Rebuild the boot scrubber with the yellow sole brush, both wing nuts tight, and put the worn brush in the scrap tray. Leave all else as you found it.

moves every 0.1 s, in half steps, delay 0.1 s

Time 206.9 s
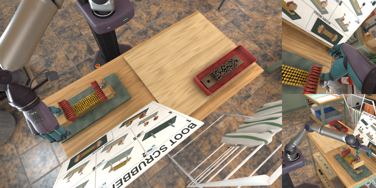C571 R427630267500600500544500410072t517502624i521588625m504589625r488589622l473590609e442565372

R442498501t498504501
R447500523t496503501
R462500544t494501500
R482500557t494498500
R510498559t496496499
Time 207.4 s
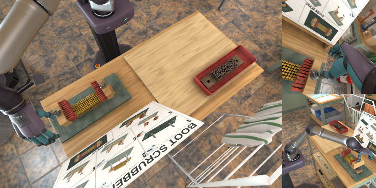C571 R417630266500600500544500410064t517510625i521588625m504589625r488589622l473590609e437568370

R533498552t498495499
R550498530t500495499
R557498508t502495500
R552498481t504497500
R541500462t505499501e520526472
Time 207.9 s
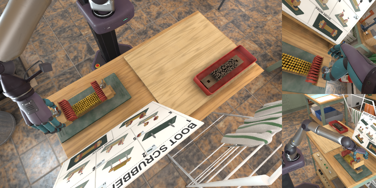C571 R423630275500600499544499410070t510504624i521588625m504589625r488589622l473590609e441559378

R516500449t505502501
R494498446t504504501
R468498458t503506501
R450498475t501507500
R443498499t498506500
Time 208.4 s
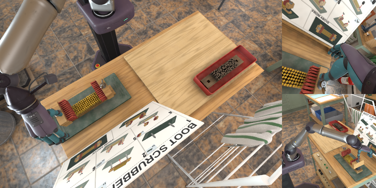C571 R426630265500600500544500410073t518501624i521588625m504589625r488589622l473590609e441567370

R447498520t496505500
R459500542t495502500
R478500557t494499500
R504500560t495496500
R530498553t497495500
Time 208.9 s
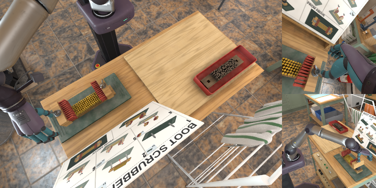C571 R416630269500600500544499410063t515511625i521588625m504589625r488589622l473590609e437566372

R550498532t500495499
R557498511t502495499
R555498485t504496500
R542498465t505498500
R520500451t506501501
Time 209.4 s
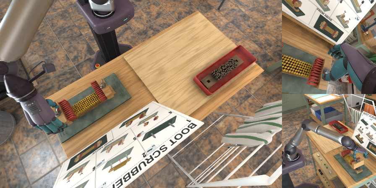C571 R425630274500600500544499410071t511503624i521588625m504589625r488589622l473590609e442560377

R497498446t505503501
R472500456t503505501
R453498470t500506500
R444498495t498506500
R444498516t496505500
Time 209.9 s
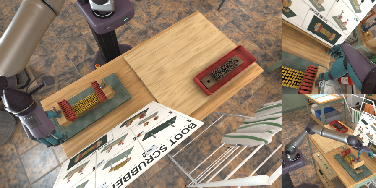C571 R424630264500600500544500410071t520503624i521588625m504589625r488589622l473590609e439568369

R457500541t495502500e493480519
R474500555t494500500e507464530
R502500560t495497500
R526498552t497495500
R543498533t500494500
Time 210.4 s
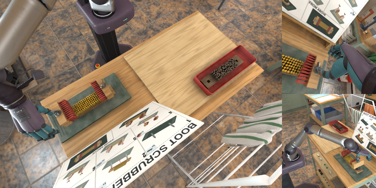C571 R416630271500600499544499410063t513510624i521588625m504589625r488589622l473590609e438564373

R548498510
R539498499t503496500
Rt505498500
Rt507500500
Rt508503500
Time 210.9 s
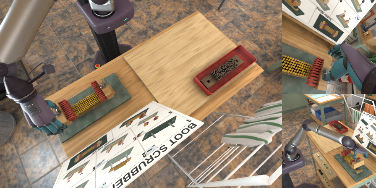C571 R423630274500600500545500410072t509501624i521588625m504589625r488589622l473590609e442560377

R504498500t508504500
Rt508505501
R503496502500496500500
R500496507500488500500t506504501i500497500m500498500r500498500l500499500
R497496512500476500500t502503500i500495500m500495500r500495500l500496500
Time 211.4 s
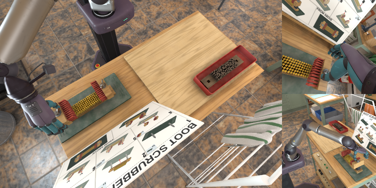C571 R424631274500600500545500411072t514502624i521588625m504589625r488589622l473590609e442560377

R494496517498466499500t500502500i500495500l500497500
R490496520500460500500i500495500m500495500r500495500l499500499
R486496522501456498500i500495500m500495500r500495500l499502499
R484496521500456500500i500495500m500495500r500495500l499503498
R486496522500454500500i500495500m500495500r500495500l499508498
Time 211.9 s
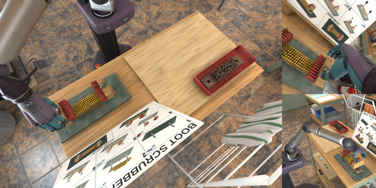C571 R422630277500600500565500424062t515504624i521581625m504582625r488582622l473583611e436563375

R487498520500456500500i500495500m500495500r500495500
R487496520501456498500i500495500m500495500r500495500
R488498519501464498500i500495500m500495500r500495500
R492498516500472500500i500495500m500495500r500495500
R495498511500482500500i500495500m500495500r500495500
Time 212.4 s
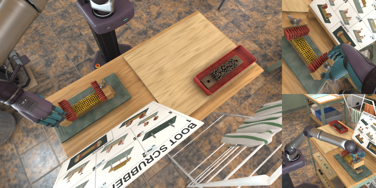C571 R419630281500600500586500450054t515504624i521573625m504574625r488574622l472590609e429568371

Ri500495500m500495500r500495500
Ri500495500m500495500r499495500
Ri500495500m500495500r499495500
Ri500495500m500495500r500495500
Ri500495500m500495500r500495500
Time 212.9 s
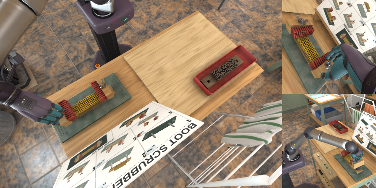C571 R418630282500600500590500457046t515504624i521565625m504566625r487566622l472590609e427570370

Ri500495500m500495500r500495500
Ri500495500m500495500r500495500
Ri500495500m500495500r500495500
Ri500495500m500500499r500495500
Rt500506500i500498499m500499499r500494500
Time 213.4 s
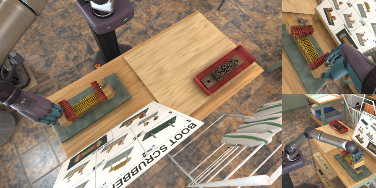C571 R419630282500600500590500457040t515504624i521558626m504559626r487559622l472590609e427570370

Rt501519499i500493497m500496498
Rt502534495i499485493m501492497l500499500
Rt503543488i498478489m501488495l501498501
Rl501498501
Rt503523490i498479492m501484495r500494500l501497501
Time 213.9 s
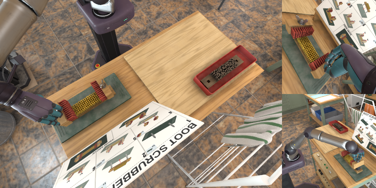C571 R419630282501600500590500457002t517536620i521550623m504555624r488553622l472589609e427570370

Rt503523490i496477491m501482495l500499500
Rt503525488i496475489m499482494r501493497
Rt504528486i497476487r502492496
Rt505530485m502484492r501495498
Rt506531484r500499500
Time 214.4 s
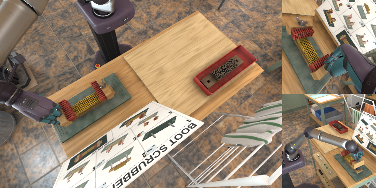C571 R420629282501600500591499458000t515534622i521546624m503551626r488547621l472585610e427570370

hold
R491502503501512503500
R491502503501526503500
R493502503502544501500
R494502501502556501500
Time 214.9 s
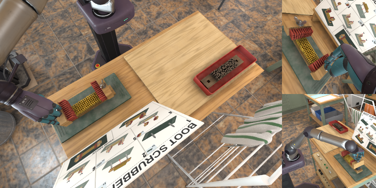C571 R420629281501600499588499453000t516534622i521547624m504551626r488548622l472585611e428568372

R494502501502566501500
R494502501501570503500e554454535
R494502501502572501500m501483491
R494502501502570501500
R494502501503570502500
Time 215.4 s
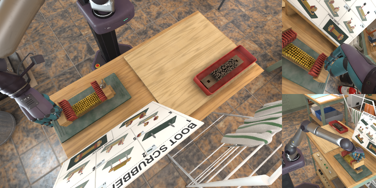C571 R421629280501600499559498419000t515534622i521546624m504551627r488548622l472585610e437559379

R496504502503570502500
R495504504502572501500
R495504504502572501500
R495504504503572499500t507530484m501482489
R495504504504570500500
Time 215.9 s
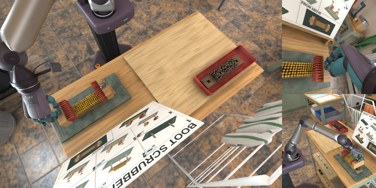C571 R421629278500600498512498401000t515534622i521546624m504552627r487550623l472585610e449554384

R495504504503570499500e588524485
R494504506503572499500
R494504506503572499500
R496504507504572498500
R496504507504572498500m501480488
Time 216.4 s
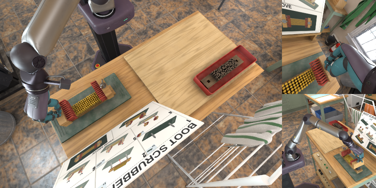C571 R420629276500600498462498407000t515534622i521546624m504552627r487550623l472585610e466559382

R496504507503572499500
R496504507504572500500
R497504508503572499500
R497504508504572498500t509531484i497480489
R496504509502572497500
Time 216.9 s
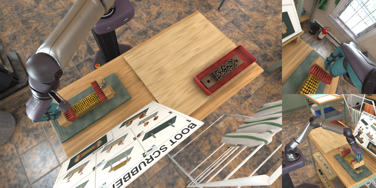C571 R419629275499600498422498438000t514533622i521545624m505552627r487551623l472585610e480572375

R496504509502574497500
R498504511502574497500
R498504511504574498500i497483490m501479487
R499504509502572497500
R501504510502560497500t511533483i498484491
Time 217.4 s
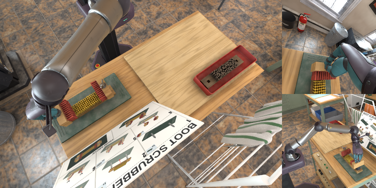C571 R417629275498600499401498484001t513532622i521543623m505553627r487553624l472586610e479585365

R502504511502542497500t513534483i498489494r501492496
R506504513502526497500
R507504512502520497500
R507504512500518496500
R507504512500518496500t508532485i497484490m501482490r502489495
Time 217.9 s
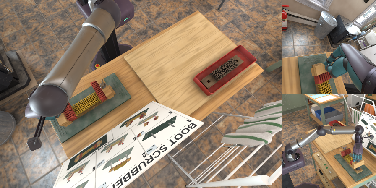C571 R416629274498600499401498512001t512531622i520541622m504553627r486554624l472586610e471591359

R507504512500516496500
hold
hold
R510504511502504497500
hold
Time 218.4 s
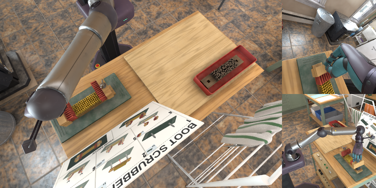C571 R415629274498600499402498519000t509530622i520539621m504552627r487555624l472586610e468592357

hold
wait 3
R510504511500518496500
R507504512500530496500
R507504512502530497500
R509504513i498489493r502488495
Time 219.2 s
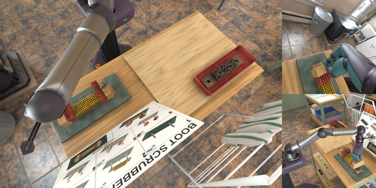C571 R415629274498600499403498525000t508530622i520537620m504553627r486556624l472587610e464594356

Rt511538482m501481490
hold
hold
hold
R510504511500490496500t510529489i500497498m500485492r502490496
R512504510500474496500t504510498i500499500m500495498r501496499l500501500e565484518
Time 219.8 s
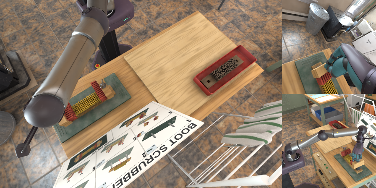C571 R415629275498600500405498531000t507532622i518530616m505553628r487557624l472587610e459596355

R512504510500462496500t500499500i500501501m500501500r500501500
R512500510501462498500
R509482513501474498500t501495500i500502500m500502499r500502499l500502499
R507460514501486498500t501494500i500502499m501504499r500505500l500504499
R501436520501490498500t504485501i502524502m501515498r500515498l499511496
